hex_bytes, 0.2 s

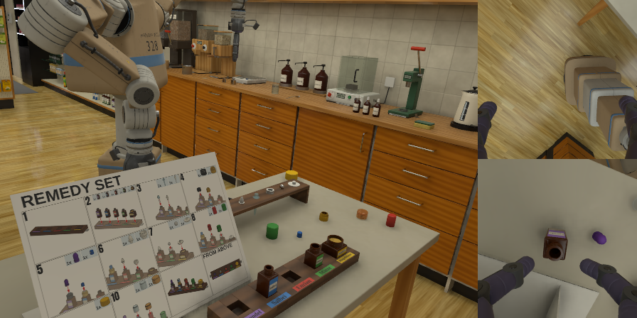R -212 441 856, -1 100 0, 49 0 87, 48, tips 0 -33 146, 0 32 147. L -5 129 1638, 0 100 0, -4 0 -100, 126, tips 0 75 146, 0 -74 147. Base. Camera 547, 2 33 94, 100 -6 0

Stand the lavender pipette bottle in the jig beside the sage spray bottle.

7F77C98587EC7F58819D9800800800800800800809802802800800800000800800800800800800800800800
